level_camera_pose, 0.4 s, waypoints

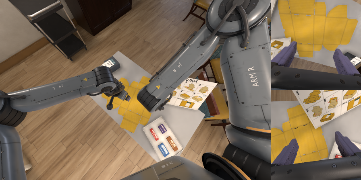R 131 605 191, 22 91 36, 86 0 -52, 94. L -86 616 204, 9 98 15, -85 0 52, 94. Base. Head -20 69. Camera 1729, 0 93 36, 100 0 0
R533651298522591536586500448094 L479654301509598515415500552094 B500500500 E500500

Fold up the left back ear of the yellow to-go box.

R533676298 L479678301
